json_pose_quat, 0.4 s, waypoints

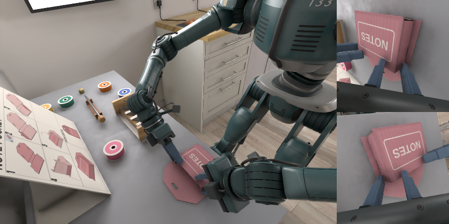R 495 -26 813, -16 60 -78, 8 80 60, 36. L 485 91 815, 11 -61 -79, 9 79 -60, 32. Camera 677 289 1293, -38 -68 -63, -84 54 -9
{"right": {"position": [0.495, -0.026, 0.813], "rotation": [0.086, -0.011, -0.944, -0.317], "gripper": 0.036}, "left": {"position": [0.485, 0.091, 0.815], "rotation": [0.068, 0.023, 0.945, -0.320], "gripper": 0.032}}

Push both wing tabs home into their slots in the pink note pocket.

{"right": {"position": [0.494, -0.028, 0.825], "rotation": [0.088, -0.007, -0.944, -0.317], "gripper": 0.076}, "left": {"position": [0.485, 0.094, 0.827], "rotation": [0.068, 0.026, 0.945, -0.319], "gripper": 0.072}}
